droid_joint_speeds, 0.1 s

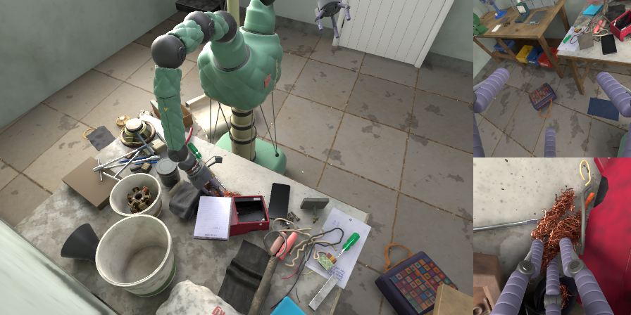R joints 80 46 8 95 -105 -35 110, 268 -623 20, 60 8 -80, 79 10 60, 23. L joints -3 -27 45 124 98 30 42, 421 23 436, 57 -71 -41, -76 -64 7, 102. Torso joints 299. Camera 691 -1106 1023, -36 52 -77, 85 52 -4

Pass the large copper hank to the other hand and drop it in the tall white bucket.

[-0.23, -0.14, -0.14, 0.19, -0.53, 0.53, 0.72, 1.00, -0.41, 0.40, -0.06, -0.14, 0.05, -0.26, 0.41, 0.10, 0.000]
